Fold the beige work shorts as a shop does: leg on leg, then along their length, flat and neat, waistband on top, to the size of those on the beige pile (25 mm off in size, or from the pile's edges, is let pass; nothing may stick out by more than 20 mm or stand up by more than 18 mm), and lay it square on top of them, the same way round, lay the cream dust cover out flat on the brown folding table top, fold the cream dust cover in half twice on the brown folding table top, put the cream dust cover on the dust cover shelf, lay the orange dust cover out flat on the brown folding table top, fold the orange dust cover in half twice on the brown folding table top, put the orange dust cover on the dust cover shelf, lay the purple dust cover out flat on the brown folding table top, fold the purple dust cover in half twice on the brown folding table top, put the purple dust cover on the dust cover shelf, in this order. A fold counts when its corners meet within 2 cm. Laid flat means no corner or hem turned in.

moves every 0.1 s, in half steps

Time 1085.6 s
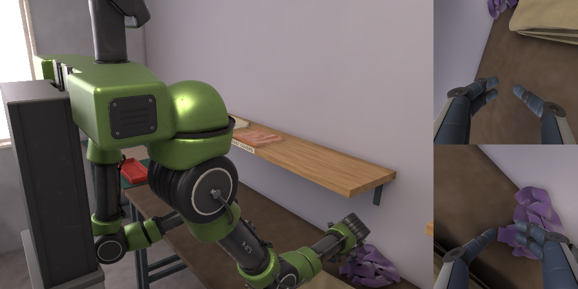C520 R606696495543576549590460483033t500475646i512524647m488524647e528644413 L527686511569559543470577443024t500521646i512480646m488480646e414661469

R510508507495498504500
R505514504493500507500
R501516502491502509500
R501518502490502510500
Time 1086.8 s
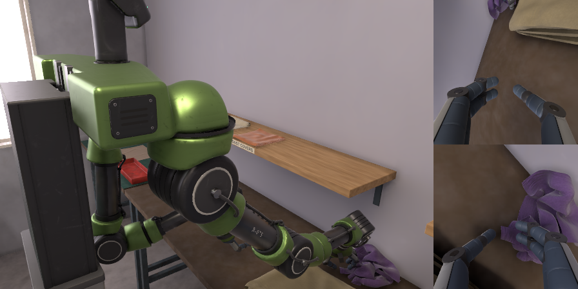C520 R607704496533587536594470486033t500474646i512525647m488525647e539633422 L527686511569559543470577443024t500521646i512480646m488480646e414661469

hold
hold
R499498498498500501500
hold
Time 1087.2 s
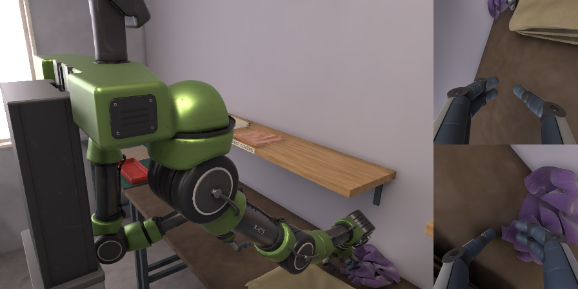C520 R607705496532588534595471486033t500474646i512525647m488525647e539631423 L527686511569559543470577443024t500521646i512480646m488480646e414661469

hold
hold
R497504500
R497510500
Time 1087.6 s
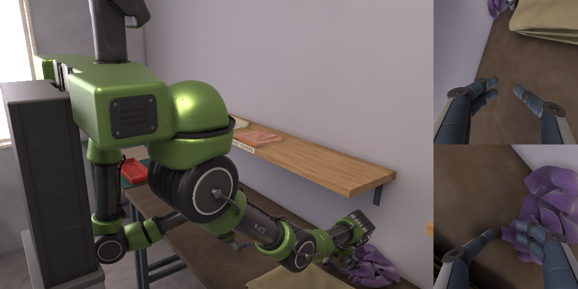C520 R607705496532589533595471486033t500474646i512525647m488525647e540631423 L527686511569559543470577443024t500521646i512480646m488480646e414661469

R497510500
hold
hold
Rt500499500
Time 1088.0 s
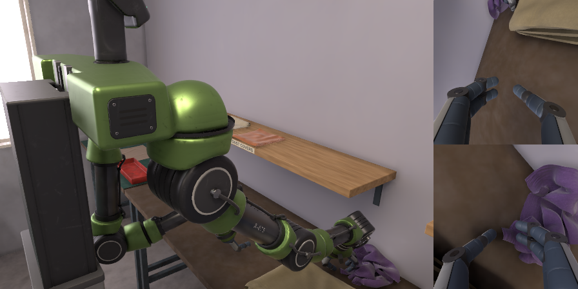C520 R607706497532589534595471486032t500476645i512525647m488525647e540630424 L526686511569559543470577443024t500521646i512480646m488480646e414661469

hold
Rt500498501
Rt500503501i500495500m500495500
R500504497t500511501i500487500m500487500
R503504498500500500500t500512500
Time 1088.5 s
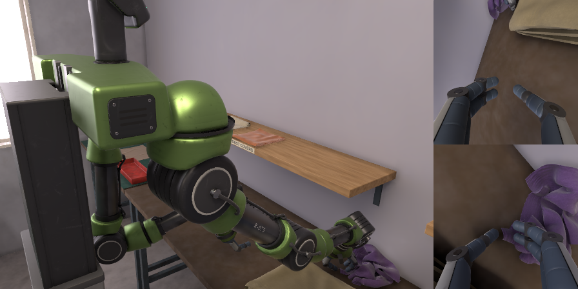C520 R607707497531589534595472486019t500482646i512518647m488518647e540630424 L526686511569559543470577443024t500521646i512480646m488480646e414661469

R505504496t500503499i500497499m500497499
R505502496500500503500t500506498i500494498m500494498
R503502498501500504500t500506498i500495498m500494498 L499498498
R503502498t500504499i500496499m500496499
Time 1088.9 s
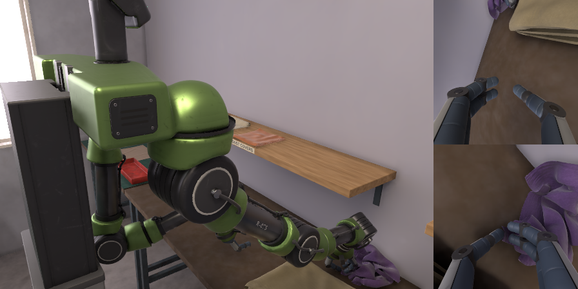C520 R608708496530589533595473486004t500490644i512511645m488510645e542628424 L527686511569559543470577443024t500521646i512480646m488480646e414661469

R503500498501500504500t500501500
R503500498
R503500498501500504500
R503500498t500501500i500499500
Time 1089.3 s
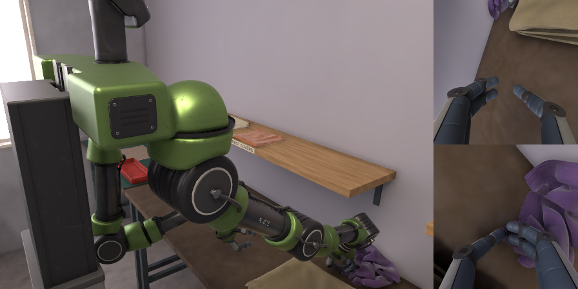C520 R609708496528590534596475486004t500490644i512510645m488510645e545624426 L527686511569559543470577443024t500521646i512480646m488480646e414661469

hold
Rt500499500
R498500497t500501500
R498500497i500499500m500499500
Rt500502499
Rt500503499i500498499m500498500
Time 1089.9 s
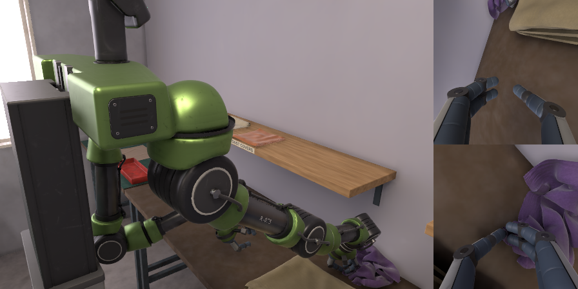C520 R609708496528590534596476486001t500491643i512509645m488509645e546623426 L527686511569559543470577443024t500521646i512480646m488480646e414661469

Rt500505498i500496499m500496499
Rt500509496i500493497m500493498
Rt500509496i500493498m500492498
Ri500495498m500492497
Rt500508497m500491497
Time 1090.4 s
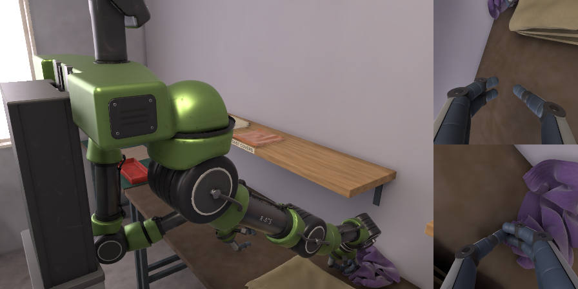C520 R610708496528590534596475486000t500495642i512504644m488508645e546622426 L527686511569559543470577443024t500521646i512480646m488480646e414661469

R493492500505498496500i500496499
R486482501509498491500
R481474501513496488500t500507496i500495498m500492497
R481468501514496485500t500508497m500492497
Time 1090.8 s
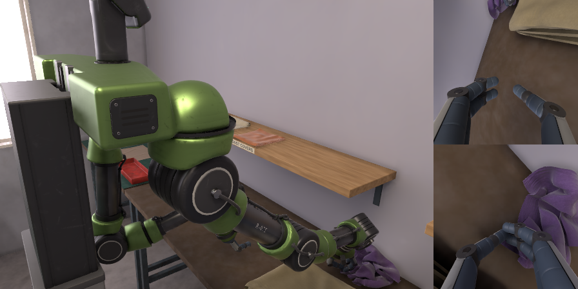C520 R608706497531587538595472486000t500496642i512504644m488506645e541630423 L527686512569559543470577443024t500521646i512480646m488480646e414661469

R481466501514494485500
R481468501514494485500
R486476501t500508496i500494498m500491497
hold
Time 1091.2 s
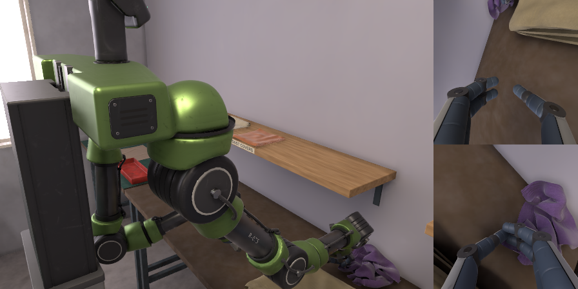C520 R606701497536582544593466487000t500496643i512503644m488506645e534638418 L527686511569559543470577443024t500521646i512480646m488480646e414661469

R497492500503500498500
R499496498m500491496
R499498498t500509496i500494497
hold
hold
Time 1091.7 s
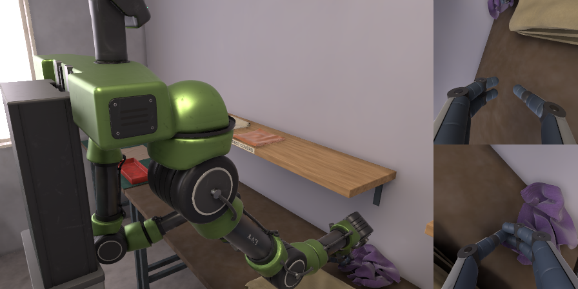C520 R606701497536581545593466486000t500497643i512503644m488506646e534639417 L527686511569559543470577443024t500521646i512480646m488480646e414661469

R498496497501506502500t500506497i500496498m500494497
R498494494501512504500t500491501i500510501m500508500
R499494491502518506500t500475503i500524503m500519502
R500492490503520508500t500470503i500529503m500525502
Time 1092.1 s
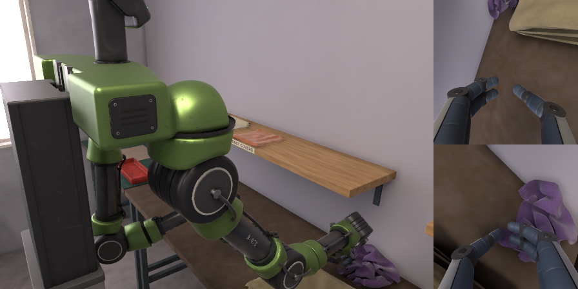C520 R606700497537582543593468480018t500482645i512517646m488516646e533640417 L527686511569559543470577443024t500521646i512480646m488480646e414661469

R500492490501522509500t500473501i500524501m500523501
R501492492503520508500i500516500m500517500
R498494494502514506500
Rt500497500
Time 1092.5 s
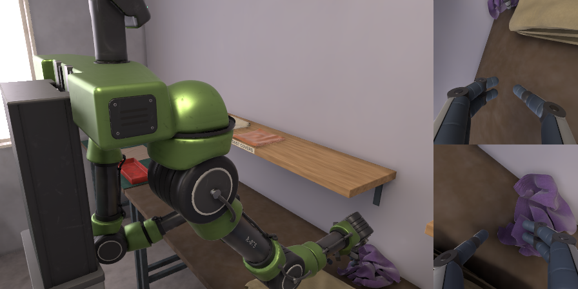C520 R606699495538583541592472471058t500461645i512537647m488536647e532641416 L527686511569559543470577443024t500521646i512480646m488480646e414661469

hold
R499498498500502500500
hold
hold
R511510492502506506500t500499500i500501500m500502500
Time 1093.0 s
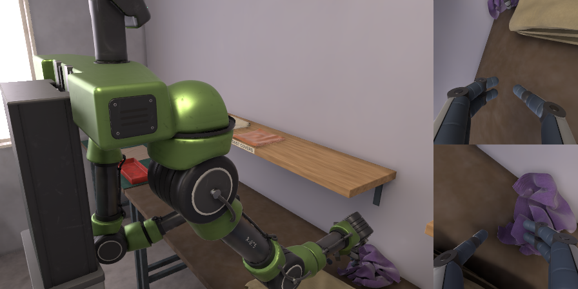C520 R606699495538583540591473470060t500461645i512538647m488537647e532641415 L527686511569559543470577443024t500521646i512480646m488480646e414661469

R522522486503510510500
R525528487504510512500
R519524491503508510500i500501500
R509522496500504510500
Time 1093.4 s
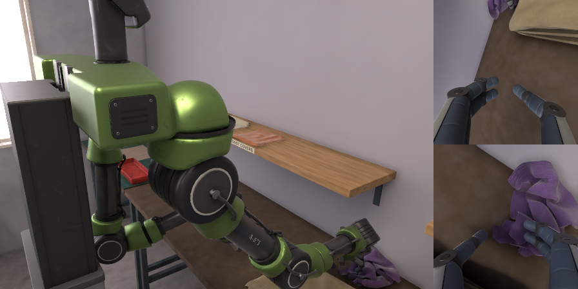C520 R610704494535585539591479465062t500460645i512538647m488539647e536638416 L527686511569559543470577443024t500521646i512480646m488480646e414661469

R504518499500502510500
R501518502500502510500
R501518502500502510500
R500514500
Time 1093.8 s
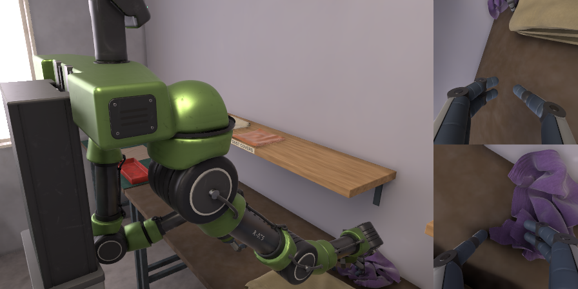C520 R610706494531587539592484464062t500460645i512539647m488539647e539634418 L527686511569559543470577443024t500521646i512480646m488480646e414661469

hold
hold
hold
hold
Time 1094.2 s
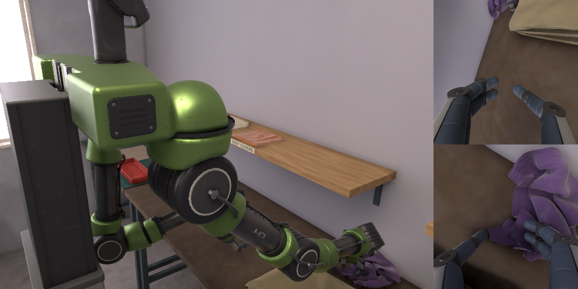C520 R610707494530587539592485464062t500461645i512539647m488539647e541633419 L527686511569559543470577443024t500521646i512480646m488480646e415661469

Rt500504501i500496500m500496500
Rt500512501i500488500m500488500
R497504500498500497500i500488500m500488500
Rt500512500i500488500m500488500
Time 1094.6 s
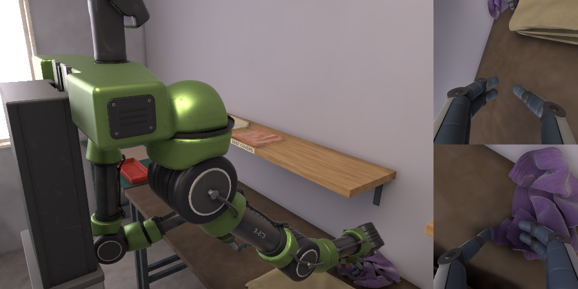C520 R610707494530587539592485464043t500470646i512529647m488529647e541633419 L527686511569559543470577443024t500521646i512480646m488480646e415661469

R496504498t500513500i500487500m500487500
R496504498499500496500t500513500i500487500m500487500
Rt500513500i500487500m500487500
Rt500504499i500497499m500496499
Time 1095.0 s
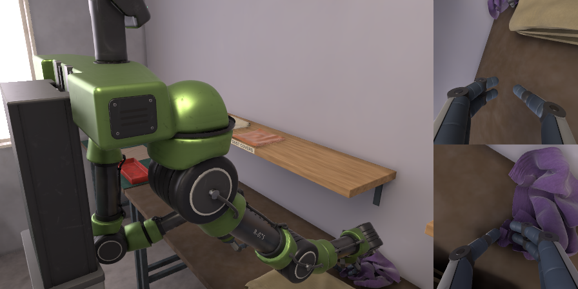C520 R610707494531587539592483464015t500484646i512514647m488517648e540634418 L527686511569559543470577443024t500521646i512480646m488480646e415661469

R496502501498500497500t500507497i500494498m500493498
Rt500510496i500492497m500490497
R494500502
hold
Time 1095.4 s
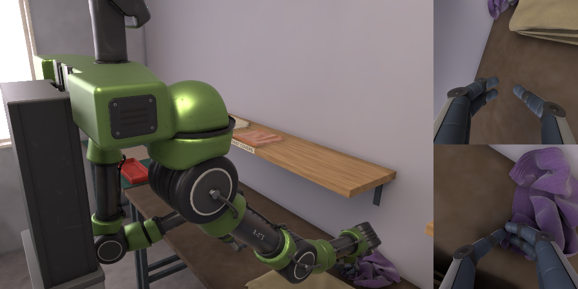C520 R610707494532587538592482464000t500492643i512507644m488511646e539634418 L527686511569559543470577443024t500521646i512480646m488480646e415661469

R494500499499500498500
Ri500498500
Rt500502500m500495499
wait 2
Rt500500501
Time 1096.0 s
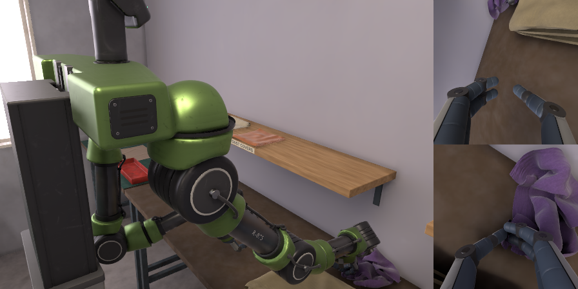C520 R609707494533587537591481464000t500493643i512506645m488510646e539635418 L527686511569559543470577443024t500521646i512480646m488480646e414661469

Rt500499501i500501501m500497499
Rt500498501m500498499
hold
Rt500503499i500498499m500495498
Rt500508496i500494497m500491496
Rt500511495i500492497m500489496
Ri500493497
hold
R497500500m500490496
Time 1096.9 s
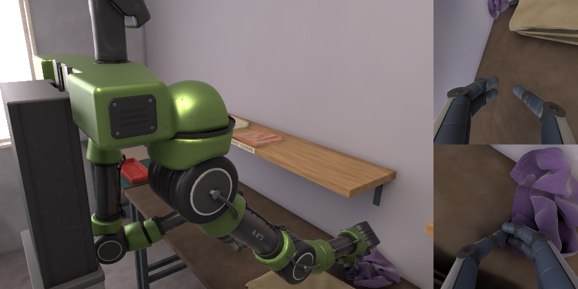C520 R609707494533587537591481464000t500496642i512503644m488508645e539635418 L527686511569559543470577443024t500521646i512480646m488480646e414661469

R494494502502498496500
R489484505504498492500
R483476507506498488500
R481468509508498487500t500505498i500497499m500493498
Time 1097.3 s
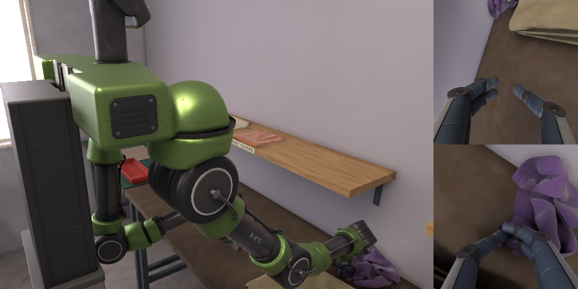C520 R608705495536585539591478465000t500496642i512503644m488508645e536637417 L527686511569559543470577443024t500521646i512480646m488480646e414661469

R480466510509498486500t500501500i500500501m500496499
R480466510509496486500
R483474507506498488500
R489484505504498492500
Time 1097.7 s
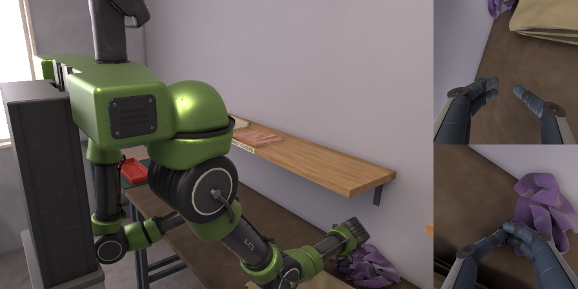C520 R605701497541580543590473465000t500495643i512504645m488508646e530643414 L527686511569559543470577443024t500521646i512480646m488480646e414661469

hold
R497496500
hold
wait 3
B500501500
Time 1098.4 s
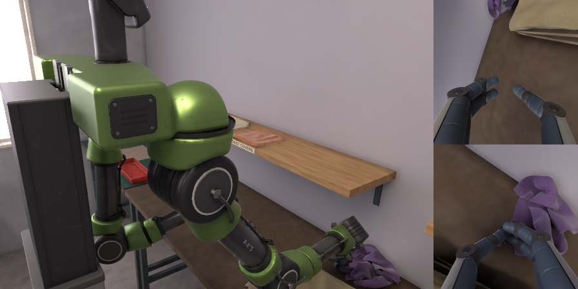C520 R605700497542580544590472465000t500495643i512504645m488508646e529643414 L527686511569559543470577443024t500521646i512480646m488480646e414661469

B500508500
B500519500
R497498502 B500531500
B500542500
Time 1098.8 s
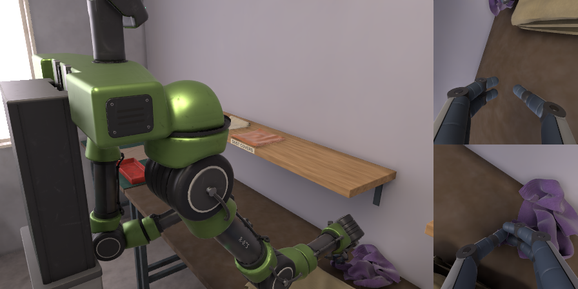C520 R602700502541580544590473465000t500495643i512504645m488508646e525643420 L523686517568559543469577444024t500521646i512480646m488480646e411661475

B500552500
B500559500
B500563500
B500565500
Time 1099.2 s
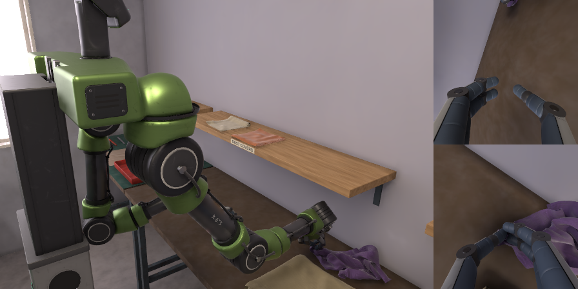C520 R588700524542580544590472465000t500495643i512504645m488508646e512643440 L509686538569559543470577443024t500521646i512480646m488480646e397661495

B500564500
B500562500
B500557501
B500551501
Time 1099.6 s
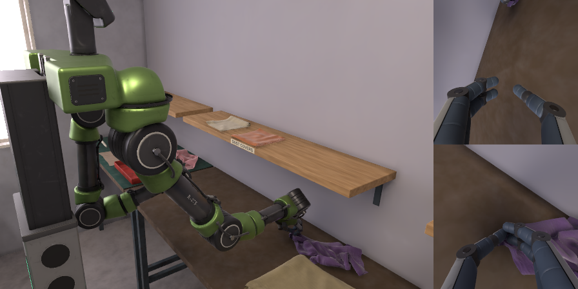C520 R573700546542580544590472465000t500495643i512504645m488508646e497643462 L494686560569559543470577443024t500521646i512480646m488480646e383661517

B500541500
B500531500
B500519500
B499509500
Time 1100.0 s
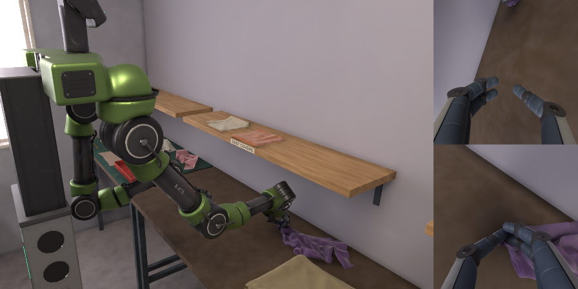C520 R565700558542580544590472465000t500495643i512504645m488508646e489643474 L486687572569559543470577443024t500521646i512480646m488480646e375661529

B497509500
B494519500
B491533500
B487545500
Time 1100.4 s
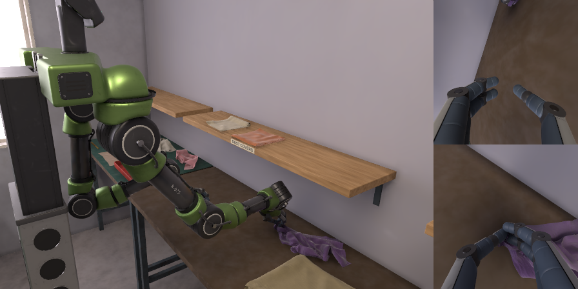C520 R560701561541580544590473465000t500495643i512504645m488508646e483643479 L482686576568559543469577444024t500521646i512480646m488480646e368661534

B485554500
B483559500
B483560500
B484558500
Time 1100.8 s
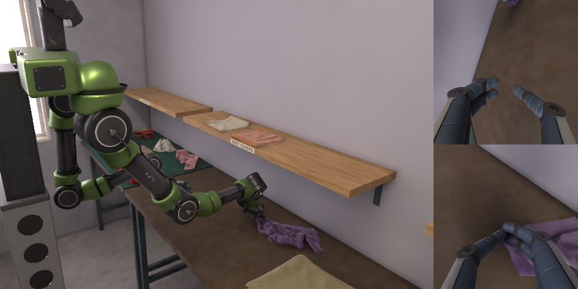C520 R539700580542580544590472465000t500495643i512504645m488508646e464643496 L461686594569559543470577443024t500521646i512480646m488480646e349661551

B486552500
B488543500
B491532500
B494519500
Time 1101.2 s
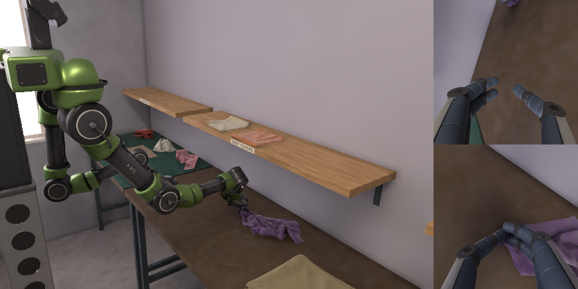C520 R524700593542580544590472465000t500495643i512504645m488508646e449643509 L446686607569559543470577443024t500521646i512480646m488480646e334661564

hold
hold
hold
hold
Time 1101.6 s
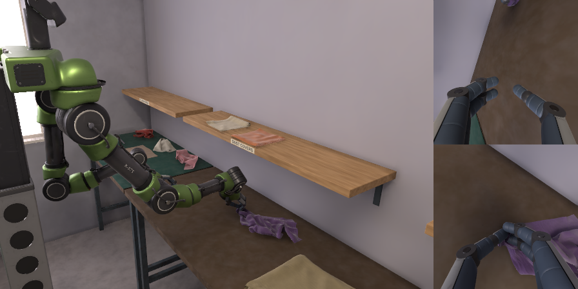C520 R524700593541580544590473465000t500495643i512504645m488508646e448643510 L446686607568559543469577444024t500521646i512480646m488480646e333661565

hold
hold
hold
hold
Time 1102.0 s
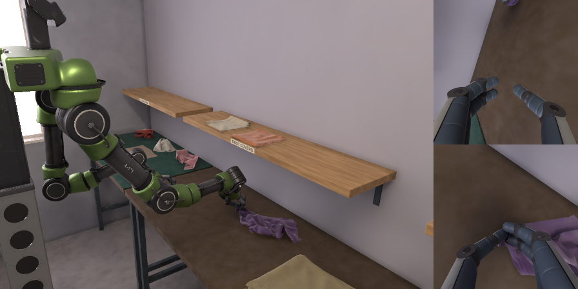C520 R523700594542580544590472465000t500495643i512504645m488508646e448643510 L445686608569559543470577443024t500521646i512480646m488480646e333661565

hold
hold
hold
hold
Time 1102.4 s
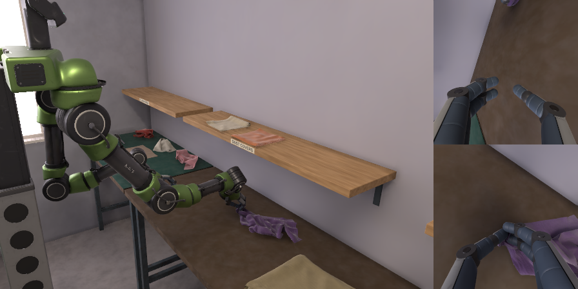C520 R524700593542580544590472465000t500495643i512504645m488508646e448643510 L445686607569559543470577443024t500521646i512480646m488480646e333661565

R481500491497498500500
R464502481496496498500
R450504475494494499500
R446502473494492499500
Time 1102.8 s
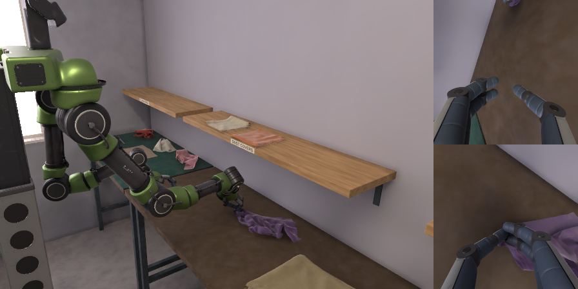C520 R520701591541580543590471467000t500495643i512504645m488508646e444646508 L445686607569559543470577443024t500521646i512480646m488480646e333661565

R444502474494492499500
R441502473493492500500
R441504473492492499500
R441504473492492499500
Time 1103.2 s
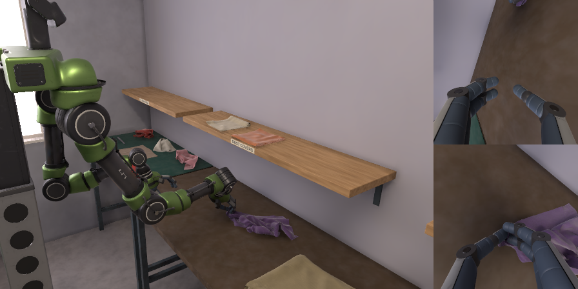C520 R511701587540582542591470472000t500495643i512504645m488508646e438650504 L445686607569559543470577443024t500521646i512480646m488480646e333661565

R442504468493492497500
R442502461492492496500
R442502453494492495500
R442502451493492493500
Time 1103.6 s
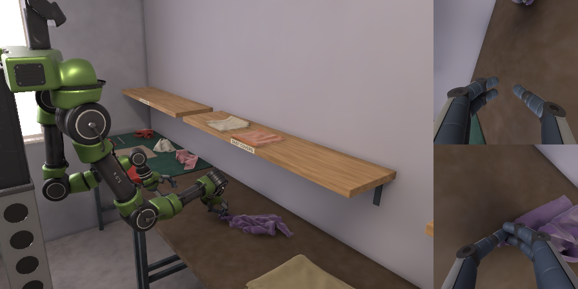C520 R502702582540582540592467477000t500495643i512504645m488508646e430654499 L445686607569559543470577443024t500521646i512480646m488480646e333661565

R442502451494492495500
R444502449493492493500
R444502449493492493500
R444502449493492493500
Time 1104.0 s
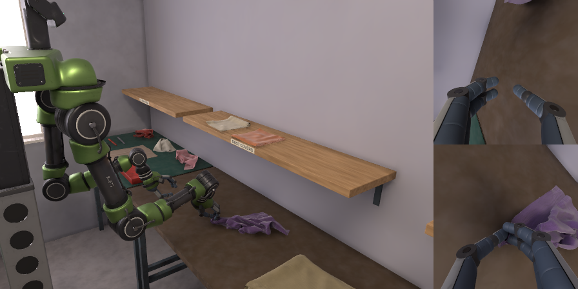C520 R493702574541582539591463483000t500495643i512504645m488508646e422658492 L445686607569559543470577443024t500521646i512480646m488480646e333661565

R444502449494492495500
R443502452494492495500
R443502452493492493500
R442502451491492494500
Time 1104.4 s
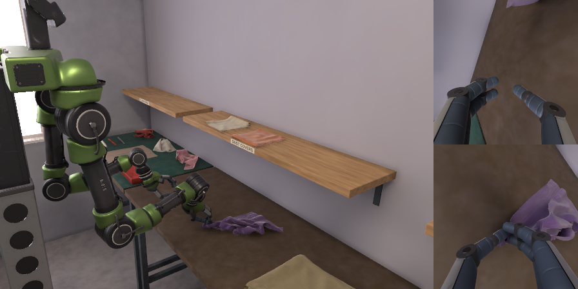C520 R484703566542583538591460488000t500495643i512504645m488508646e414660485 L445686607569559543470577443024t500521646i512480646m488480646e333661565

R444500449493492493500
R447500447493494493500
R450500445494494495500
R450502445495496494500
